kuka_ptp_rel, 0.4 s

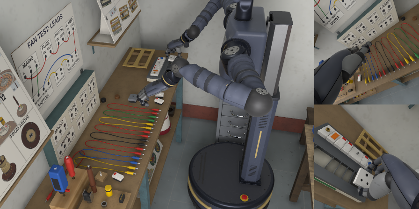R joints 83 80 -118 135 15 -60 86, 418 -317 866, 9 -8 -99, 99 -6 10, 26, tips 15 18 124, 15 73 125, 7 45 63, -10 43 56, -22 42 51. L joints 68 107 -57 135 82 -62 35, 380 390 1069, 0 0 -100, -100 0 0, 0, tips 64 -96 80, 23 -80 105, 5 -84 111, -13 -78 106, -31 -69 91. Torso joints 700. Base. Camera 137 1464 1947, 17 -76 -63, -98 -19 -3

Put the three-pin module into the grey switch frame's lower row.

R: PTP_REL {A1 0.45, A2 -0.92, A3 -2.06, A4 -0.59, A5 -1.67, A6 0.18, A7 1.77}
R: GRIP(10.5)
L: PTP_REL {A1 -0.10, A2 0.10, A3 -0.27, A4 0.08, A5 -0.24, A6 0.32, A7 0.07}
SET_torso({t1 1.5})
